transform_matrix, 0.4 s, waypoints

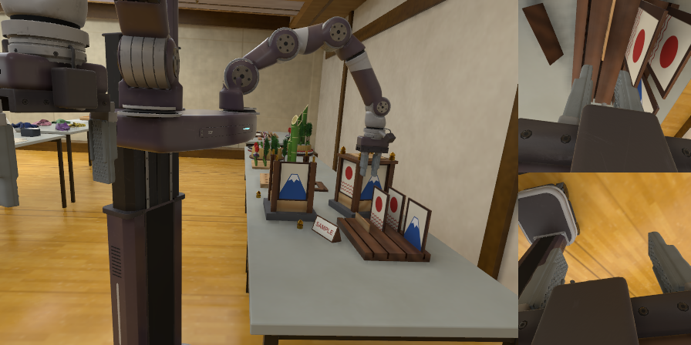R 239 -499 349, 0 0 -100, 0 -100 0, 94. L 442 435 223, -1 0 -100, 87 49 0, 28. Base. Camera 570 -701 443, -42 88 -22, 89 44 5
right matrix: 1.000 0.000 -0.002 0.239 0.000 -1.000 0.001 -0.499 -0.002 -0.001 -1.000 0.349; gripper: 0.094
left matrix: -0.490 0.872 -0.007 0.442 0.872 0.490 0.005 0.435 0.008 -0.004 -1.000 0.223; gripper: 0.028
base: 0.000 0.000 0.000

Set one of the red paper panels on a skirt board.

right matrix: 1.000 0.000 -0.001 0.239 0.000 -1.000 0.001 -0.499 -0.001 -0.001 -1.000 0.349
left matrix: -0.488 0.873 0.005 0.509 0.873 0.488 0.008 0.437 0.004 0.008 -1.000 0.192
